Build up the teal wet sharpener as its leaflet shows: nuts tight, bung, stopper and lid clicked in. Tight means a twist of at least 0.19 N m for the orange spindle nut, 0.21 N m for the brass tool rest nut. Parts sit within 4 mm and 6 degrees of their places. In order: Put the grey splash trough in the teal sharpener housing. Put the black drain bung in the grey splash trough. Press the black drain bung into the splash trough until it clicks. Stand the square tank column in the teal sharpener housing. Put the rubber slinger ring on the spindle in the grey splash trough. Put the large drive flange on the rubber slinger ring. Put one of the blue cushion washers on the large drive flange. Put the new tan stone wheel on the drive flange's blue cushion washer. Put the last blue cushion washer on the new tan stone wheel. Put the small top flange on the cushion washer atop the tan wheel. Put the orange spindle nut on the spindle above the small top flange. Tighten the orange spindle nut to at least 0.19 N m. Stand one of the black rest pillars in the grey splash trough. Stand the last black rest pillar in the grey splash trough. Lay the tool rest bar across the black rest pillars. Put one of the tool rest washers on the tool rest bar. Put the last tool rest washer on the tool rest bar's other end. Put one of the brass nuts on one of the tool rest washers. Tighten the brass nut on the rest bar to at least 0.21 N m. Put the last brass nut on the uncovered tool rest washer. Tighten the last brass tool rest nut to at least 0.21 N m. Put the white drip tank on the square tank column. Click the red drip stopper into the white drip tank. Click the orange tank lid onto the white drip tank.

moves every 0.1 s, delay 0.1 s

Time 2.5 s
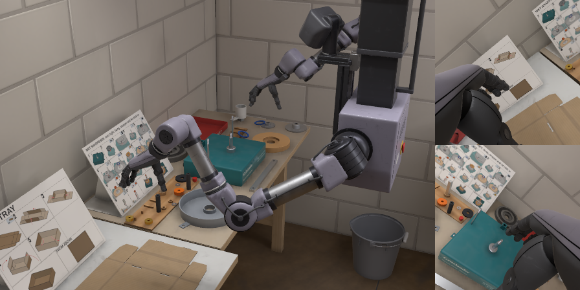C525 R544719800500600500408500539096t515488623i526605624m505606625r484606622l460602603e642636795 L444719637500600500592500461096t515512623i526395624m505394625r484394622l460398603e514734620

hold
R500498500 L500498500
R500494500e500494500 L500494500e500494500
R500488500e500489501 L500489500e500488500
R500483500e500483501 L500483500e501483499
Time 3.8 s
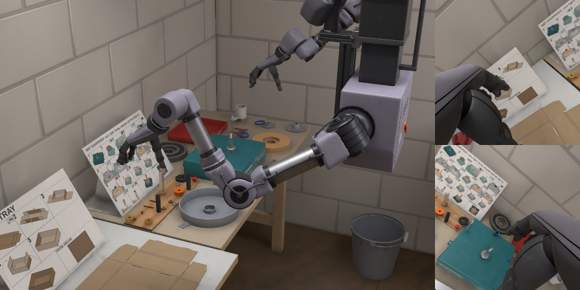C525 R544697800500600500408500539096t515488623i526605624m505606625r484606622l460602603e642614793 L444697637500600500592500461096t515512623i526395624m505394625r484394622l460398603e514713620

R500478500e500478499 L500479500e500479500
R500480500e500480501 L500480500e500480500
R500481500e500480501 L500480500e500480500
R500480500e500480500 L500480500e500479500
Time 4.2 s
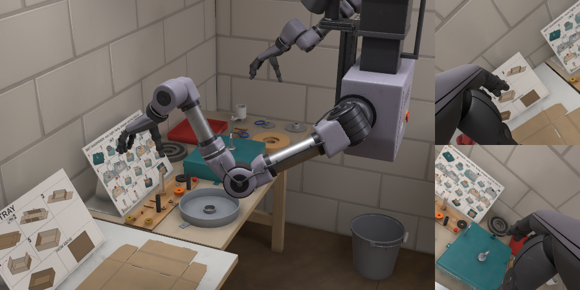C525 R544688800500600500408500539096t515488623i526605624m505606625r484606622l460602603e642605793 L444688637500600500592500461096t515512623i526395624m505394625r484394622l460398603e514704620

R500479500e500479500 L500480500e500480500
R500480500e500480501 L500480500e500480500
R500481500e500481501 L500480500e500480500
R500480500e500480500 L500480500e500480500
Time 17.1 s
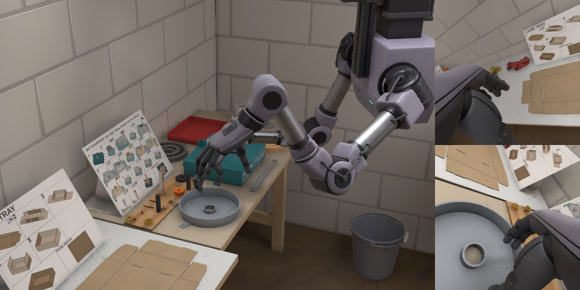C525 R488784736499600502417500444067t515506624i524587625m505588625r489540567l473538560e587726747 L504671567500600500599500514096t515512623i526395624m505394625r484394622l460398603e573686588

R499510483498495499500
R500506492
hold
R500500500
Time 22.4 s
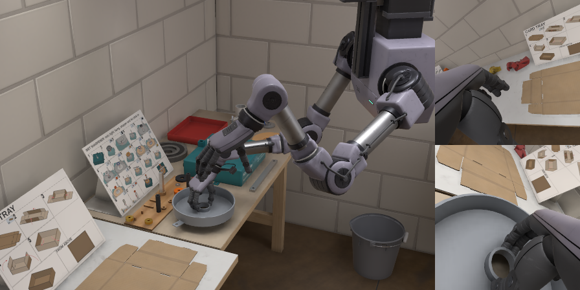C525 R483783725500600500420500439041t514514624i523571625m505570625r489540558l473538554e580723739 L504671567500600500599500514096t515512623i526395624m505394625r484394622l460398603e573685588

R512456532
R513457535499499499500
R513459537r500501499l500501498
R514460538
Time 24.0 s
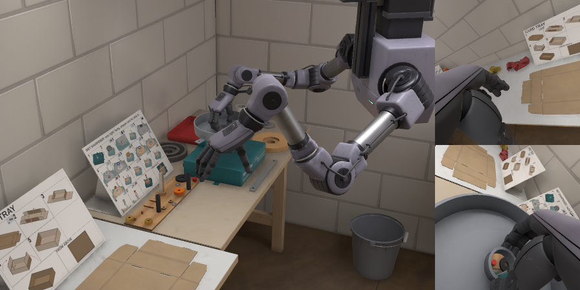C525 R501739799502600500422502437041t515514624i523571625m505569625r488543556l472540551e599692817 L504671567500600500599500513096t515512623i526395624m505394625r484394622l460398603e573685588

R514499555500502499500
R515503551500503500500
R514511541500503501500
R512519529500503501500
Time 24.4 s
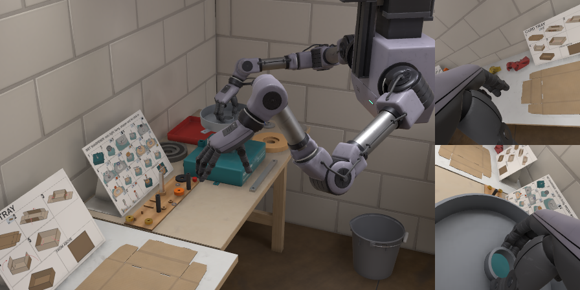C525 R507742822501600500420501441041t515514624i523571625m505569625r488543556l472540551e603676826 L504671568500600500599500513096t515512623i526395624m505394625r484394622l460398603e573685588

R507520513500502501500
R503517504
R500509501
hold
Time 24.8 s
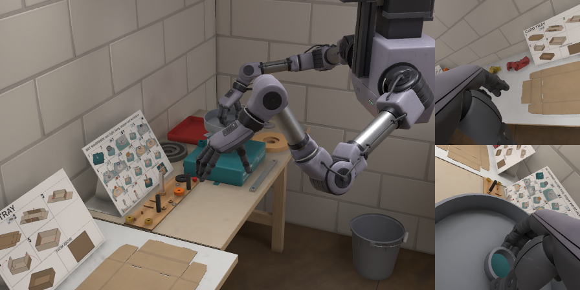C525 R509748824501600500419500442041t515514624i523571625m505569625r488543556l472540551e604680825 L504671567500600500599500514096t515512623i526395624m505394625r484394622l460398603e573686588

hold
hold
R500500499500499500500
R499501499500498501500
R499503499500497501500
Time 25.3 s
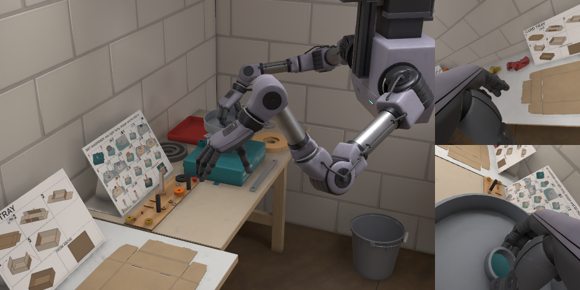C525 R509749824500600500419500441041t515514624i523571625m505569625r488543556l472540551e604681824 L504671567500600500599500514096t515512623i526395624m505394625r484394622l460398603e573686588

R499505499
R500506500
R500506500
R499507500
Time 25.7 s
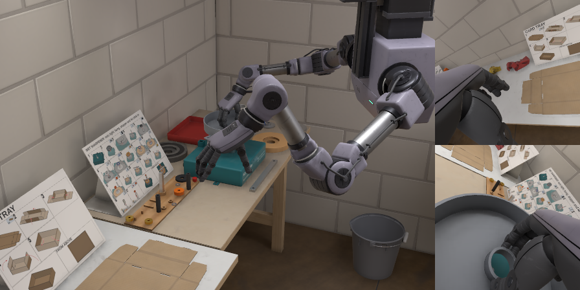C525 R509751823500600500421500439041t515514624i523571625m505569625r488543556l472540551e603684823 L504671567500600500599500514096t515512623i526395624m505394625r484394622l460398603e573686588

R499510500
R500516501
R500522501
R500527500
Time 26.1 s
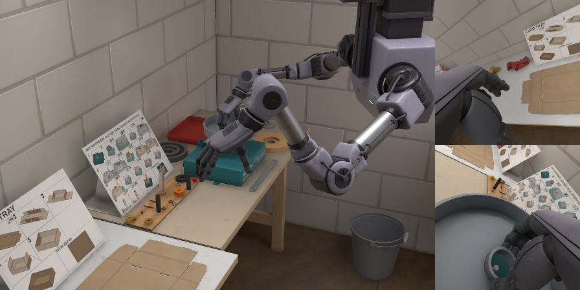C525 R508757823500600500421500439041t515514624i523571625m505569625r488543556l472540551e602690819 L504671567500600500599500514096t515512623i526395624m505394625r484394622l460398603e573686588

R500527500
R500528500
R499527500
R499524500
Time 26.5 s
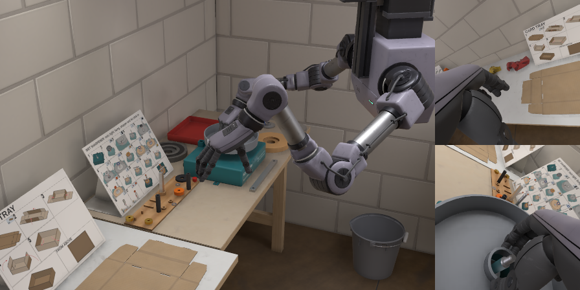C525 R509769823500600500421500439041t515514624i523571625m505569625r488543556l472540551e598699812 L504671567500600500599500514096t515512623i526395624m505394625r484394622l460398603e573686588

R500519500
R500514500
R500508500
hold
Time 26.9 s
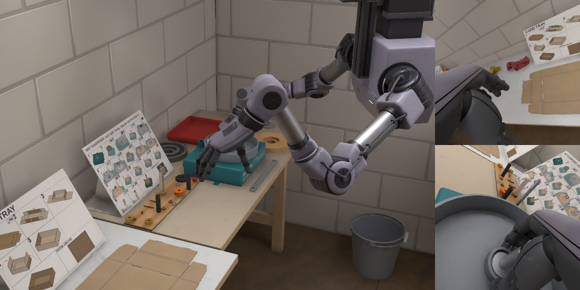C525 R508777823500600500421500439041t515514624i523571625m505569625r488543556l472540551e595702808 L504671567500600500599500514096t515512623i526395624m505394625r484394622l460398603e573686588

R500500501
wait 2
R500501500t502530493i499483496m500485495
Rt501511499i500494499m500495499
Rt500499500i500501500m500501500
hold
Ri500501500m500501500
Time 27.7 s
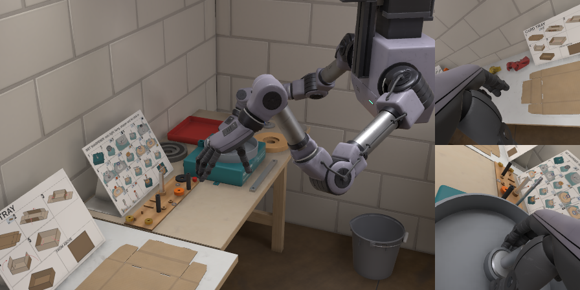C525 R508778823500600500421500439044t515512624i523572625m505570625r488543556l472540551e595702808 L503671567500600500599500514096t515512623i526395624m505394625r484394622l460398603e573686588

Rt500500499i500501500m500501500
Rt500498500i500503500m500503500
Rt500496500i501508500m500509500r500499503l500499502
Rt500495500i501513500m500514500r500498506l500499504
Ri502516499m500516499r500497507l500499505
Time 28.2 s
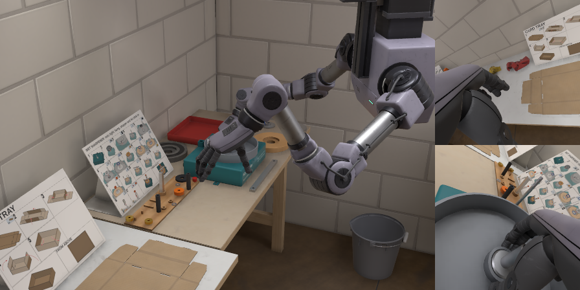C525 R508778823499600500421500439059t515507624i524582625m505581625r488541560l473539553e595702808 L503671567500600500599500514096t515512623i526395624m505394625r484394622l460398603e573686588

Rt500499500i501513499m500513499r500499506l500499505
Rt500501500i500505500m500509499r500500504l500499504
R500499500i500497501m500501501l500499504
R500493500t500502500m500496501r500500502
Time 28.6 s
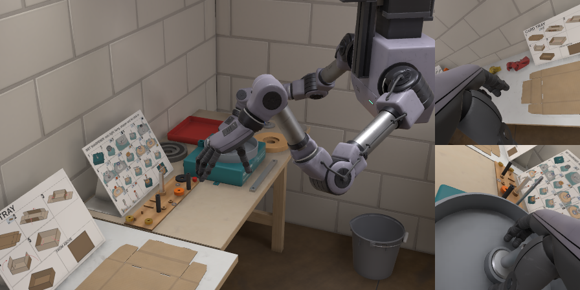C525 R508778823500600500421500439069t515507624i524589625m505592624r489540565l473538558e595702808 L504671567500600500599500514096t515512623i526395624m505394625r484394622l460398603e573686588

R500485500i500496500m500494501
R500481500i500498500
R500480500499500500500
R501479500498503499500
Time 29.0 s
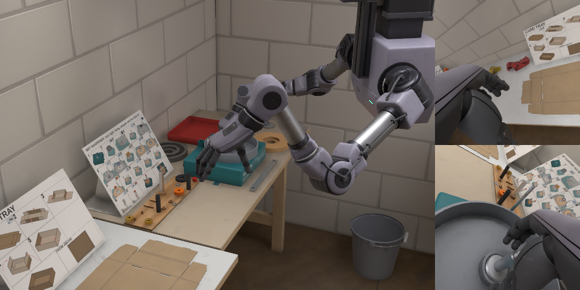C525 R509771823500600500421500439063t515508624i524585625m505586625r489540566l473538559e598699812 L504671567500600500599500514096t515512623i526395624m505394625r484394622l460398603e573685588

R501475498497505498500
R499468492496508497500
R495464485495510497500
R488467480494510498500
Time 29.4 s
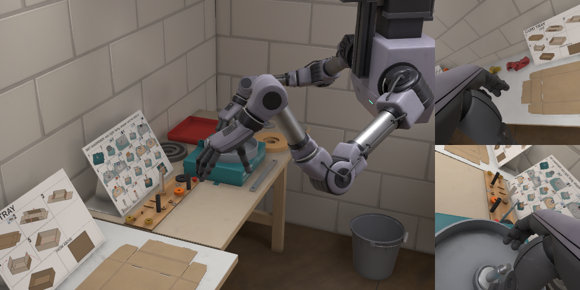C525 R508758820503600495414500449062t515508624i524585625m505586625r489540566l473538559e603690819 L504671567500600500599500514096t515512623i526395624m505394625r484394622l460398603e573685588

R483474479494509500500
R483481483496507501500
R489488489498504500500
R494494494
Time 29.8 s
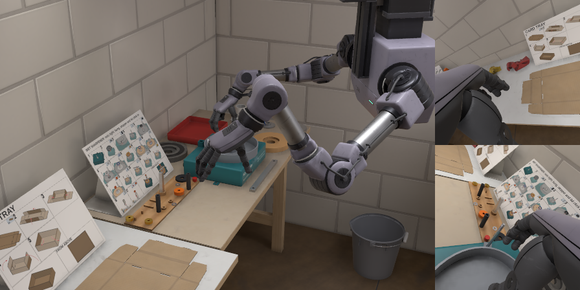C525 R502749812503599489409498458062t515508624i524585625m505586625r489540566l473538559e601690819 L504671567500600500599500514096t515512623i526395624m505394625r484394622l460398603e573686588

hold
R500500500499500500500
R501500500
hold
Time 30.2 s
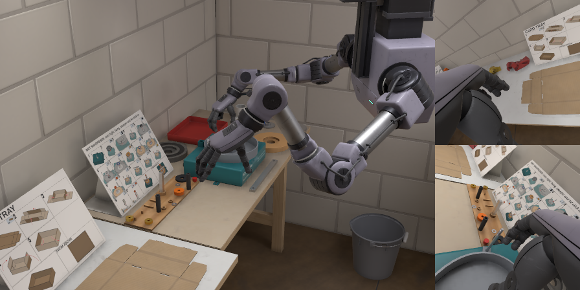C525 R501748812502599488409497458062t515508624i524585625m505586625r489540566l473538559e601690819 L504671567500600500599500514096t515512623i526395624m505394625r484394622l460398603e573686588

hold
B499495503
B498485508
B496473515
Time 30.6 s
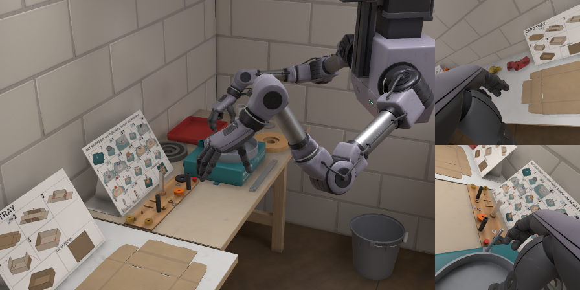C525 R500749812503599488410497457062t515508624i524585625m505586625r489540566l473538559e600690821 L505671568500600500599500515096t515512623i526395624m505394625r484394622l460398603e574685590

B495463521
B494454525
B492446530
B492440534
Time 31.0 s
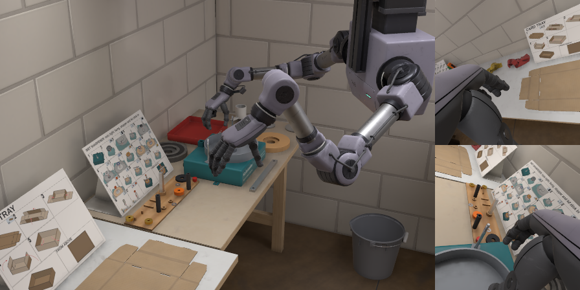C525 R492749821504599488413497451062t515508624i524585625m505586625r489540566l473538559e591690837 L514671578500600500598500522096t515512623i526395624m505394625r484394622l460398603e582686605

B492435537
B491432538
B491433538
B491434537
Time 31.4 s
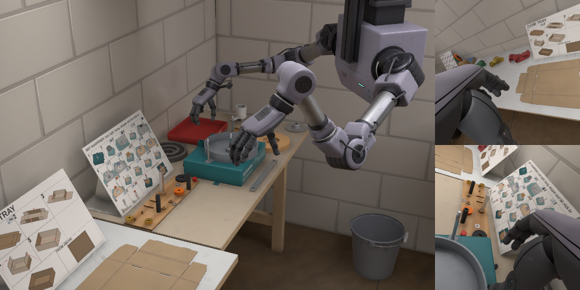C525 R478748833505599489419497441062t515508624i524585625m505586625r489540566l473538560e574690859 L527671594500600500595500532096t515512623i526395624m505394625r484394622l460398603e591686628

B492436536
B492441533
B493448529
B494458524
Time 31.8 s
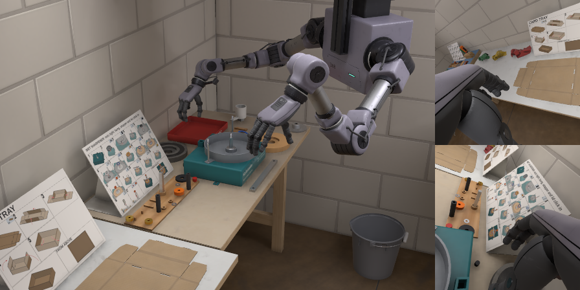C525 R464748843506599489425497434062t515508624i524585625m505586625r489540566l473538560e557690878 L536671609500600500591500541096t515512623i526395624m505394625r484394622l460398603e597686649

B496467519
B497477513
B498488507
hold
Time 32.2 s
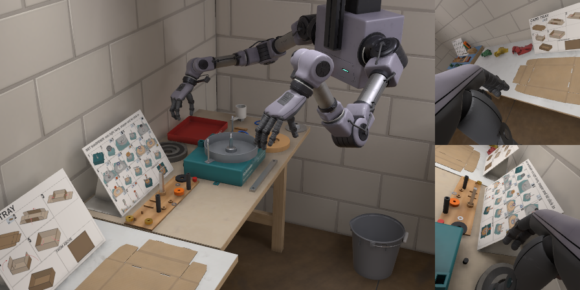C525 R458748846506599489428497430062t515508624i524585625m505586625r489540566l473538560e550690885 L540671616500600500589500545096t515512623i526395624m505394625r484394622l460398603e599686658

hold
hold
hold
hold
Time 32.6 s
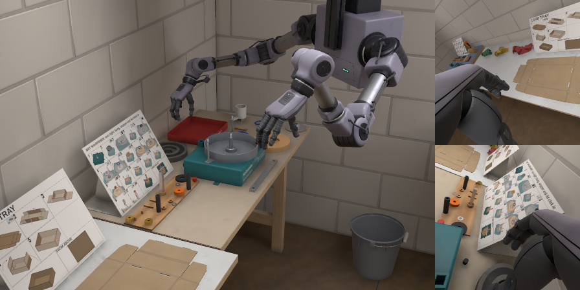C525 R458748846506599489428497431062t515508624i524585625m505586625r489540566l473538560e550690885 L540671616500600500589500545096t515512623i526395624m505394625r484394622l460398603e599686658

hold
R498511494498503500500t500504500i500496500m500496500
R496523488497505499500t500508500i499493500m500493500
R496534481495508498500t500511500i499490500m500490500
R494541477495510498500t500512500i499489500m500489500
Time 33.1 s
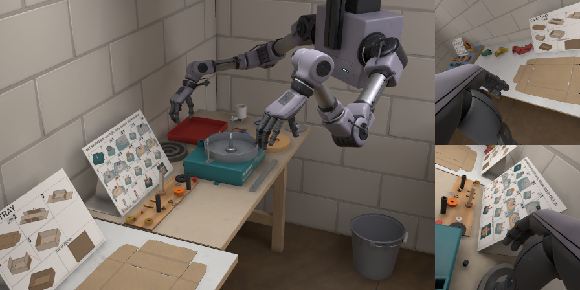C525 R457755842507599486425496434053t515513624i524580625m505581625r489540566l473538559e550699878 L540671616500600500589500545096t515512623i526395624m505394625r484394622l460398603e599686658

R493545475495511499500t500510500i499489500m500489500
R493547473494512498500t500508500i500495500m500495500
R495544474494512498500t500502500i500496500m500495500
R496538477496511499500t500502500
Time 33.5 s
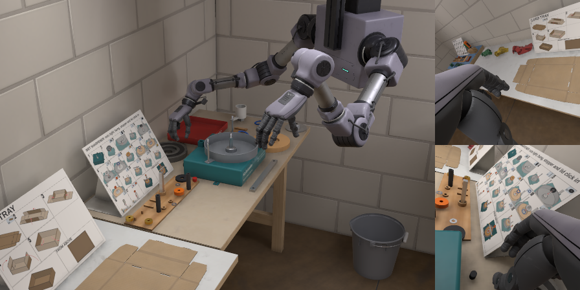C525 R455774831508597475415494448030t515525624i522569625m505570625r489540566l473538560e549712861 L540671616500600500589500545096t515512623i526395624m505394625r484394622l460398603e599686658

R497530481497508499500i500497499m500497499
R498520487498506499500t501510498i499494499m500495498r500500498l500500498
R499509495t500501500i500499500m500499500r500499500l500499500
R500503499t500504499i500498500m500498500r500500499
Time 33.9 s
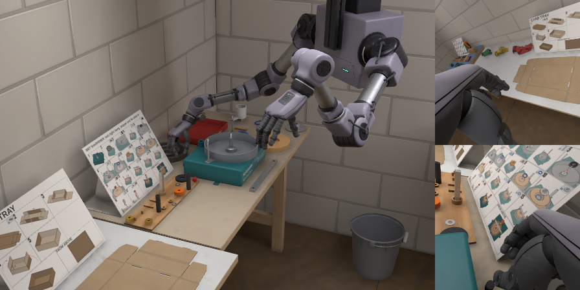C525 R454785824507595470409493458021t516529623i522565625m505565624r489540565l473538559e549716853 L540671616500600500589500545096t515512623i526395624m505394625r484394622l460398603e599686658

Rt499496501i500503501m500502501r500500501l500500501
hold
R501501500
R505507502i500501500
R508513503m500501500
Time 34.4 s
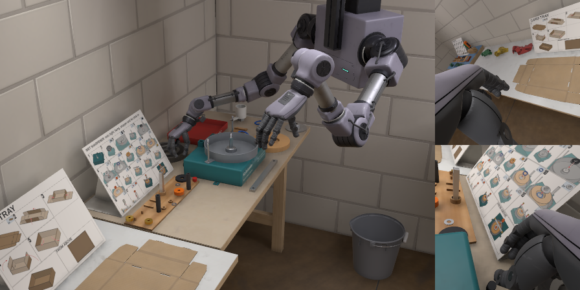C525 R454786824506595471409493458025t515527624i522567626m505567625r489540566l473538559e549716853 L540671616500600500589500545096t515512623i526395624m505394625r484394622l460398603e599686658

R509518504
R508519503
R505518501
R502515500
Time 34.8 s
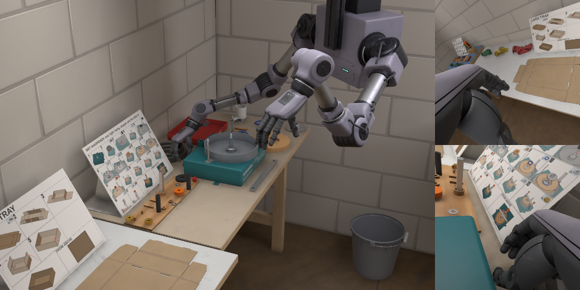C525 R457793825506595471409493458026t515526624i522567626m505567625r489540566l473538559e550717851 L540671616500600500589500545096t515512623i526395624m505394625r484394622l460398603e599686658

R500511500
R499507501
hold
R500501500
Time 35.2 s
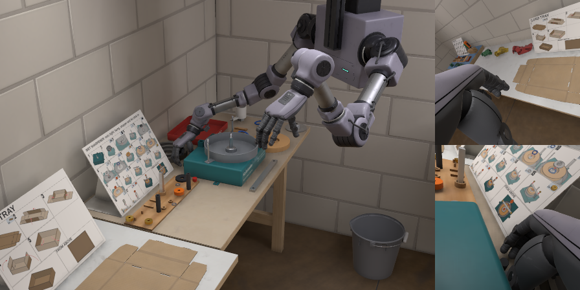C525 R457797825506595471409493458026t515526624i522567626m505568625r489540566l473538559e548717849 L540671616500600500589500545096t515512623i526395624m505394625r484394622l460398603e599686658

hold
hold
Rt500502500i500498500m500499500
Rt500505500i499494500m500495500
hold
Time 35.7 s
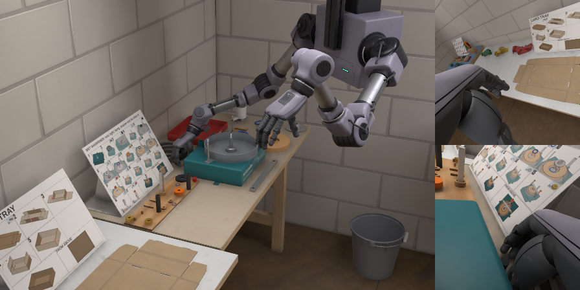C525 R458797825506595471409493458025t515527624i522567626m505567625r489540566l473538559e548717849 L540671616500600500589500545096t515512623i526395624m505394625r484394622l460398603e599686658

Rt500504500i499494500m500495500
Rt500504500i499494500m500495500
Rt500504500i499494500m500495500
Rt500504500i499494499m500495500
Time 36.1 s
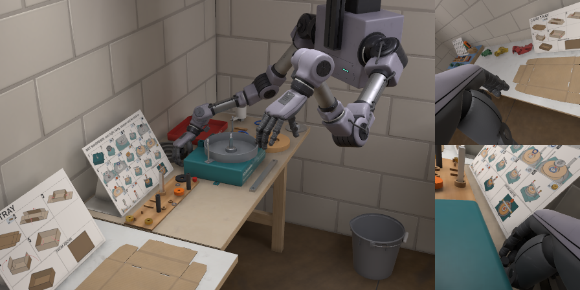C525 R458797825506595471409493458013t515532624i522559626m505560625r489540566l473538559e548717849 L540671616500600500589500545096t515512623i526395624m505394625r484394622l460398603e599686658

Rt500499500i500499499m500495500
Rm500495500
Rm500495500
Rt500503499m500500499
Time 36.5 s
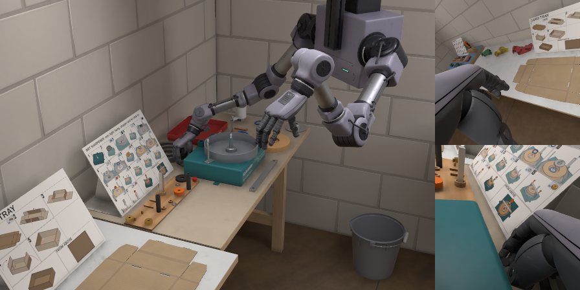C525 R458797825506595471409493458011t515531625i521558625m505555626r489540566l473538559e548717849 L540671616500600500589500545096t515512623i526395624m505394625r484394622l460398603e599686658

Rt501510498i500497500m500499499r500500499l500500499
Rt501512497i500495499m500498498r500500497l500500497
Rt501509498
R499499500t500509498i500494498m500495498r500500497
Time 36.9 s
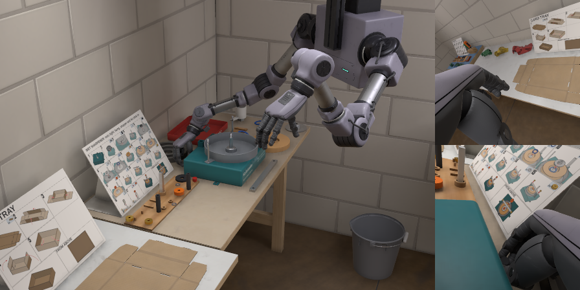C525 R458797825506595471409493458008t515534624i521558626m505555625r489540564l473538558e548717849 L540671616500600500589500545096t515512623i526395624m505394625r484394622l460398603e599686658

R499492500t501510497i499493497m500494497r500500497l500500498
R499484500500499500500l500500498
R498477502500497500500t501511497m500495498r500500497l500500498
R497470503500495501500i500495498m500496498r500501497l500500498
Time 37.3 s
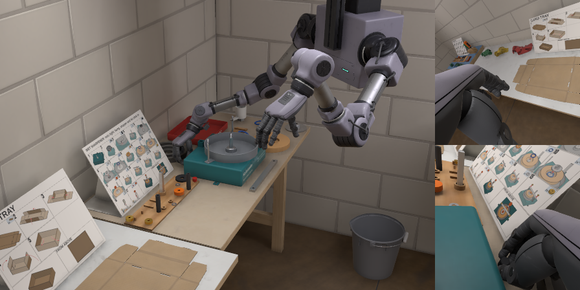C525 R457793825507595471410493457007t515533624i521557625m505554625r489540561l473538555e549716852 L540671616500600500589500545096t515512623i526395624m505394625r484394622l460398603e599685658

R501460502500493501500
R510454500500492501500t501512496i500494498m500495498r500501497l500501498
R522455495500491500500t501513496i499493498r500501498l500501498
R533461490500491500500t501514495i499492497m500494497
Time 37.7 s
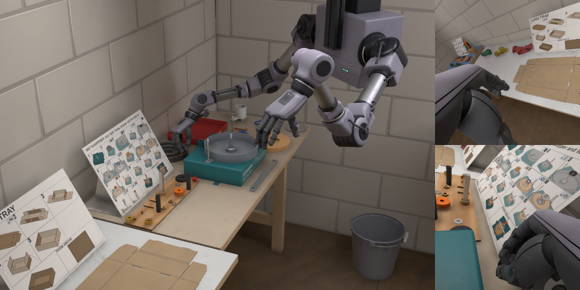C525 R459776826508596472415492448007t515534624i521557625m505555625r488541557l473538553e555712865 L540671616500600500589500545096t515512623i526395624m505394625r484394622l460398603e599685658

R541468485500491500500t501515495i499491497m500493496r500501499l500501499
R546474483499491499500r500501499l500501499
R548481481499491499500m500493497
R549487481499491499500
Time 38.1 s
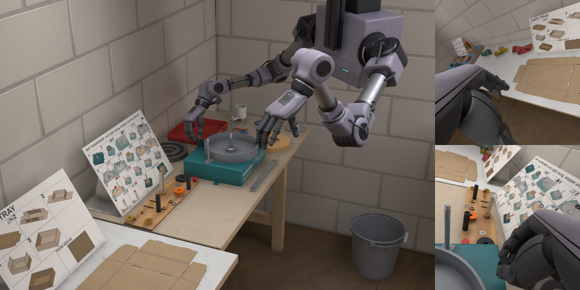C525 R477763820511596474422492438006t514534624i521557625m505554625r488543556l472539551e565705880 L540671616500600500589500545096t515512623i526395624m505394625r484394622l460398603e599685658

R552492481499490499500
R552496482499490499500
R551500485499491499500
R554504487499492499500
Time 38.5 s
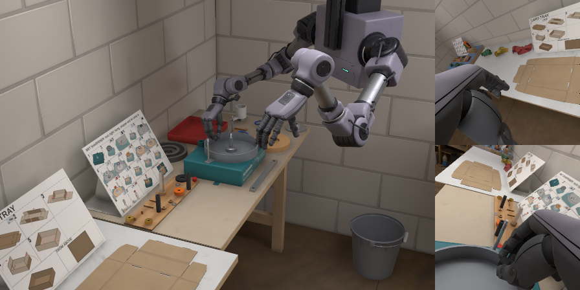C525 R499760812515596476431492428006t514534624i521557625m505554625r488543556l472540551e575700889 L540671616500600500589500545096t515512623i526395624m505394625r484394622l460398603e599685658

R553508492499492499500
R553512496500492499500
R545516502500493499500
R538519506500495499500t502512496i499493497m500495497l500501500
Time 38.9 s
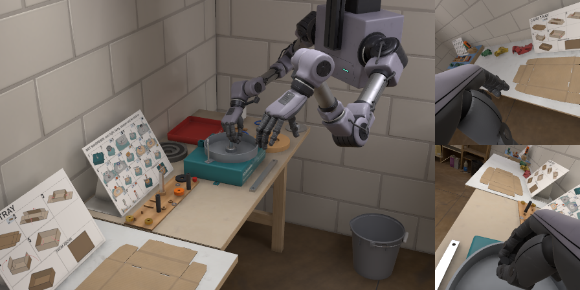C525 R521764810518596478440493421006t514534624i521557625m505554625r488543556l472540551e587697892 L540671616500600500589500545096t515512623i526395624m505394625r484394622l460398603e599685658

R528518507500496499500t502510497m500495498
R518514507i499494498m500496498
R507507504499499499500
R502503502
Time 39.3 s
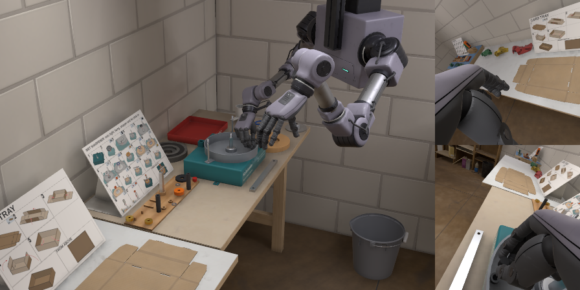C525 R532770813520596478443493418007t515534624i521557625m505554625r488543556l472540551e592696893 L540671616500600500589500545096t515512623i526395624m505394625r484394622l460398603e599685658

R500500500500500499500
R500500500
hold
hold
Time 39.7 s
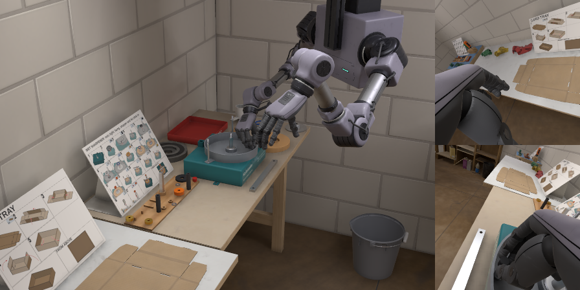C525 R532770813521595478443493418007t515534624i521557625m505554625r488543556l472540551e592696893 L540671616500600500589500545096t515512623i526395624m505394625r484394622l460398603e599686658

R500501501501500501500
R500502501501500503500
R501504501
R501506501501500501500
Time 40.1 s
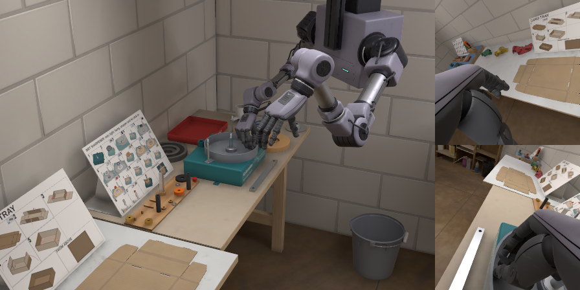C525 R532771814518596479444493418007t515534624i521557625m505554625r488543556l472540551e594697892 L540671616500600500589500545096t515512623i526395624m505394625r484394622l460398603e599686658

R500507501501500501500
R500508500
R500508500
R500507499
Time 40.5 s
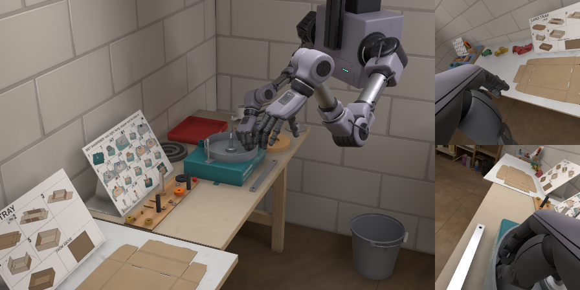C525 R532775814518596479444493418007t515534624i521557625m505554625r488543556l472540551e596700890 L540671616500600500589500545096t515512623i526395624m505394625r484394622l460398603e599686658

R500504500
hold
hold
Rt500508498i500495498m500497499
Rt500503499i500498499m500499499
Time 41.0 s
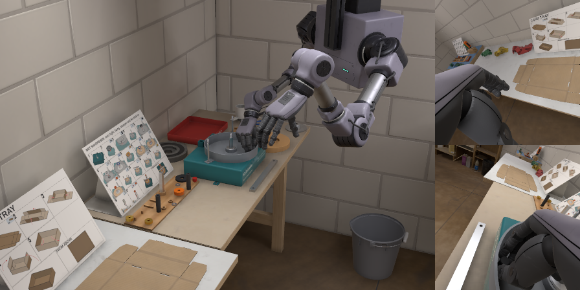C525 R532776814518596479444493418007t515534624i521557625m505554625r488543556l472540551e597701889 L540671616500600500589500545096t515512623i526395624m505394625r484394622l460398603e599686658

Rt500499500i500501500m500501500
hold
Rt500499500i500501500m500501500
Ri500501500m500501500
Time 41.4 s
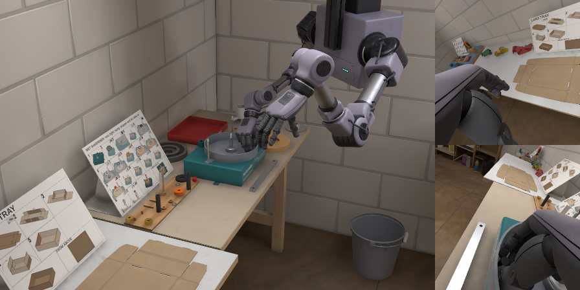C525 R532776814517596480444493418010t515532625i521559625m505556625r488543556l472540551e597701889 L540671616500600500589500545096t515512623i526395624m505394625r484394622l460398603e599686658

Rt500497500i500503500m500503500
Rt500495500i501506500m500508500r500499503l500499502
Rt500496500m500508500r500498506l500499504
Rt500499500r500498508l500499504
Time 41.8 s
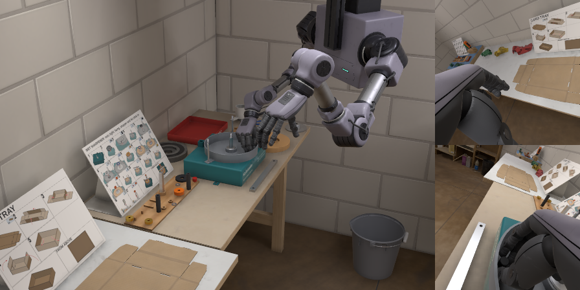C525 R532776814518596480444493418020t515528625i522564625m505563625r488542558l472540553e597701889 L540671616500600500589500545096t515512623i526395624m505394625r484394622l460398603e599686658

R500499500l500499505
R500496500r500499504l500499504
R500493500l500499503
R500491500r500500502l500499502
